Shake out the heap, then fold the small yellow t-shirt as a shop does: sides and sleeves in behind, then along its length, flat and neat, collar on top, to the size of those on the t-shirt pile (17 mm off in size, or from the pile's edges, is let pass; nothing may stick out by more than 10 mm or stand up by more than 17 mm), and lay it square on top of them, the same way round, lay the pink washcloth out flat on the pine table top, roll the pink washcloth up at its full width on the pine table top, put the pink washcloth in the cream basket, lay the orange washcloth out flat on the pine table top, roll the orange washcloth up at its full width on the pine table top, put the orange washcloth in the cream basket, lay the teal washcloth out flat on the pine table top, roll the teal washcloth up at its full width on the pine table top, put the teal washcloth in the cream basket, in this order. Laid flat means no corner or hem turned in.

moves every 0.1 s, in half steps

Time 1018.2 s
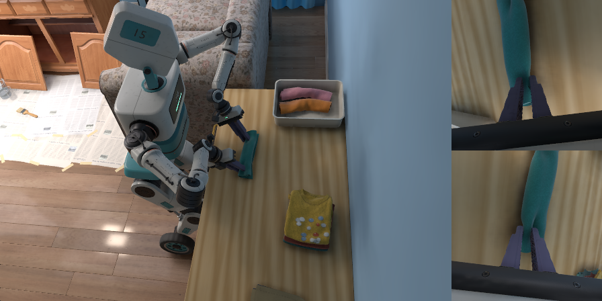C553 R475871502552584516585449488014e439784423 L482871544546584471415551512014e474777624

L498506501501500502495
R500506500501500502500
L500506503500498503497
R500504500501500502495
L501506502501500502497
hold
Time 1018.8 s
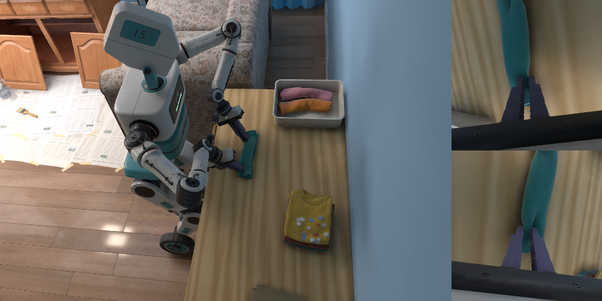C553 R475871502552584516585449488014e438784423 L482871544545584471414550512009e474777624

L500506503501498502497
R500506500
hold
R499506498500500503500
R496504501499500508500 L498504504503500508500
R491500501499500516500 L493500505503500515500
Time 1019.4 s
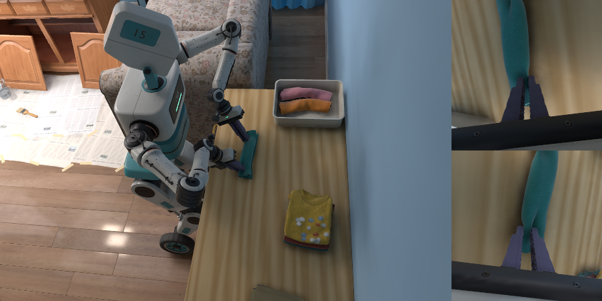C553 R475871502549586516587452488014e439783423 L481871544543586472413548512009e473776624

R487496502502500523500 L489496505503498522500
R486494500503500528504 L486494505505498528500
R490492500503500532500 L490492503504500534497e488456501
R494490499506500535500 L494490502504500537500
R500490500506500535500e500468507 L500490503503498535500
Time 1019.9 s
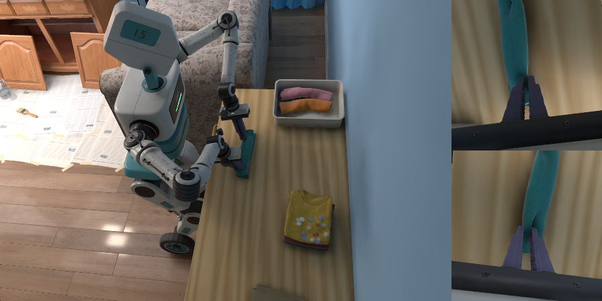C553 R473869502524595519597478487012e438775423 L479869544518595475403521513008e471767626

R503490500507500534504e503482508 L503490500503498535500
R506490501507500534500e506496505 L507492500501500536500
R506492498508500536500e510508507 L507494500501500536500
R506494498508500536500 L504496499501500536500
R507496500509500533504 L504496499501500536500
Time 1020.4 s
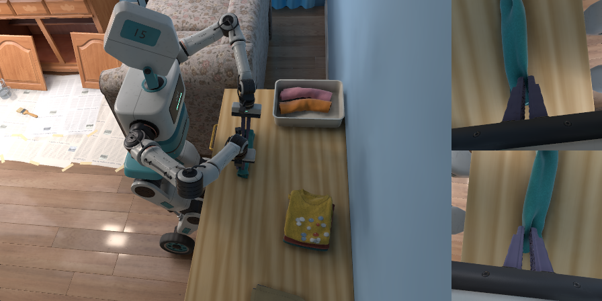C553 R474867502492596527598512487011e440774425 L481867544485596476402488513007e471770627

R507498500507500534500 L504496499501500536500
R506498498507500534500 L504498499502500533500
R509496499506500533504 L507498500502498533500
R510498497506502533500 L509498499502498533500
R513500498505502528500 L513498498501500529500
